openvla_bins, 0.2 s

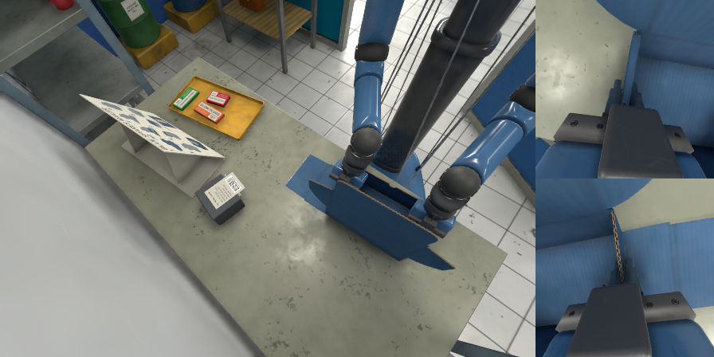R 227 60 831, -15 71 69, -78 -51 35, 7. L 419 177 736, -12 75 65, -77 -48 42, 15. Base. Camera 820, -13 -42 -90

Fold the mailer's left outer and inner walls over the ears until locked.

128 128 128 128 128 128 20 128 128 128 128 128 128 0 128 128 128
